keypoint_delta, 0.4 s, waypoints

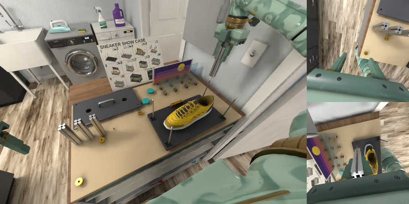R 301 250 506, 0 100 -1, 45 -1 -89, 24. L -377 313 103, 0 100 0, 90 0 44, 66. Base. Head -26 47. Camera 1413, 0 73 68, 100 0 0

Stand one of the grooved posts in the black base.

R502510500504500494493500512 L500500500 B500500500 E500500
